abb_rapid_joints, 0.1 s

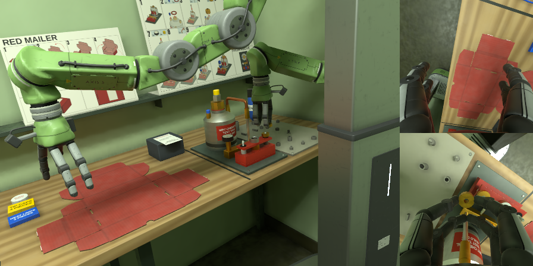R joints -55 -15 29 97 122 145 45, 271 76 112, 1 0 -100, -67 74 -1, 22, tips 19 -18 146, 18 19 146, -18 6 142, -18 -6 142. L joints 91 34 25 43 135 127 -112, 73 764 179, 0 0 -100, 92 40 0, 126, tips 18 74 147, 18 -74 147, -18 -74 147, -18 74 147. Torso joints 823. Base. Camera -633 701 458, 88 -35 -31, -41 -91 -12
T_ROB_R: MoveAbsJ [-55.4,-14.9,29.5,97.0,121.6,144.9,45.2], vmax, fine, tool0;
T_ROB_R: g_MoveTo 21.8;
T_ROB_R: Set_thumb [18.8,-18.4,146.2];
T_ROB_R: Set_index [18.4,19.4,145.9];
T_ROB_R: Set_middle [-18.4,6.4,141.7];
T_ROB_R: Set_ring [-18.4,-6.0,141.5];
T_ROB_L: MoveAbsJ [90.8,34.5,24.5,42.5,135.0,126.8,-112.4], vmax, fine, tool0;
T_ROB_L: g_MoveTo 126.1;
T_ROB_L: Set_thumb [18.4,74.0,146.6];
T_ROB_L: Set_index [18.4,-74.1,146.5];
T_ROB_L: Set_middle [-18.4,-74.1,146.5];
T_ROB_L: Set_ring [-18.4,74.1,146.5];
Set_torso [822.9];
Set_base [0.0,0.0,0.0];

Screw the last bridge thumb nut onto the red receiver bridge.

T_ROB_R: MoveAbsJ [-64.3,-8.1,30.4,89.7,122.1,145.1,38.2], vmax, fine, tool0;
T_ROB_R: g_MoveTo 6.8;
T_ROB_R: Set_thumb [18.8,-6.3,141.4];
T_ROB_R: Set_index [18.4,-0.4,138.1];
T_ROB_R: Set_middle [-18.4,2.0,139.7];
T_ROB_R: Set_ring [-18.4,-1.6,139.4];
T_ROB_L: MoveAbsJ [90.8,34.5,24.5,42.5,135.1,126.8,-112.4], vmax, fine, tool0;
